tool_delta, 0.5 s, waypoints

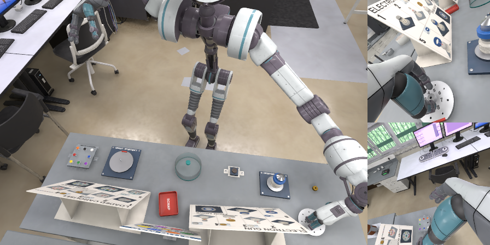R -409 510 798, -10 64 -76, -86 33 39, 119, tips 21 -14 152, 30 130 154, 6 130 155. L 559 1056 232, -2 100 -1, 90 2 44, 28, tips 21 -34 153, 30 -82 154, 6 -82 155. Camera 1104, -2 81 59, 100 2 0

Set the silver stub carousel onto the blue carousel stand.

R500500500t500500500m500500500 L500501518500500500501t500500500i500500500m500500500
